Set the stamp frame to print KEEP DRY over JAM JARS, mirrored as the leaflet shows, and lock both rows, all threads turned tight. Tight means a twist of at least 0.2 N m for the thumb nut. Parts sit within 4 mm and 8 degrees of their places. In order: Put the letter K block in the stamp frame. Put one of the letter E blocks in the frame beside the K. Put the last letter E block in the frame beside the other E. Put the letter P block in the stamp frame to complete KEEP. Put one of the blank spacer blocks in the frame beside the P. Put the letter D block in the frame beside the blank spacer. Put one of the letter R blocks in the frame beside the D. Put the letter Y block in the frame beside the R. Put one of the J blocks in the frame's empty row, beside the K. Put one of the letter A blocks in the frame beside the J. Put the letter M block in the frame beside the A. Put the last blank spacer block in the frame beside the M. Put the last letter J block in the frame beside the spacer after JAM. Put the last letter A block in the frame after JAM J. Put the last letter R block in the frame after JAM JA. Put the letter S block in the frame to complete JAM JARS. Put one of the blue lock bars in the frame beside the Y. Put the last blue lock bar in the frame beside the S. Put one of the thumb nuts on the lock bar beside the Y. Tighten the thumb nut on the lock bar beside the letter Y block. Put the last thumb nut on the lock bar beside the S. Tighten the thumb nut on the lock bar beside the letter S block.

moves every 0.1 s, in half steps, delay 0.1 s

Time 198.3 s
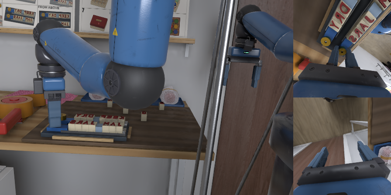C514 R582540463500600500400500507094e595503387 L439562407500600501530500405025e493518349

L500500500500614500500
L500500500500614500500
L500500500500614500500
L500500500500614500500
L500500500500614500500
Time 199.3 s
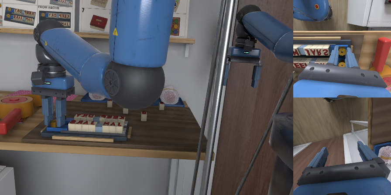C514 R582540463500600500400500507094e596503387 L440562407500600500405500531025e493518349

L500500500500614500500
L500500500500614500500
L500500500500614500500
L500500500500606500510
L500500500500566500500
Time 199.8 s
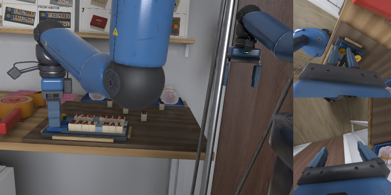C514 R582540463500600500400500507094e595503387 L440562407500600501482499598025e493518349

L500500500500524500500
hold
hold
hold
L500498500500490500500
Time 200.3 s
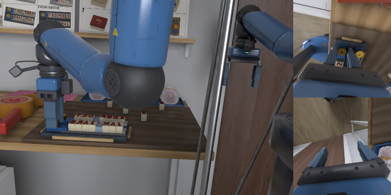C514 R582540463500600500400500507094e595503387 L440562407500600501502499600035e493518349

L500498498500450500500
L500500498500408500500
L500500500500390500500
L500500500500388498500
L500500500500386498500
